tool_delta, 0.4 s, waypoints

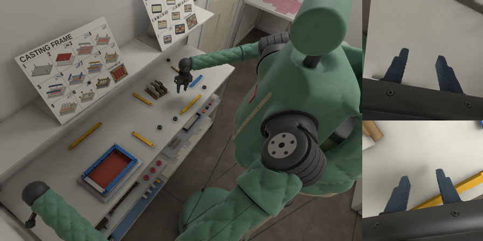R 136 1142 1179, 0 100 -1, 87 0 50, 43. L -408 1091 334, 0 100 0, -90 0 43, 46. Base. Camera 2027, 9 78 62, 99 -12 0

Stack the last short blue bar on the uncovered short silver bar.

R548598513500501579500 L500500500 B500500500
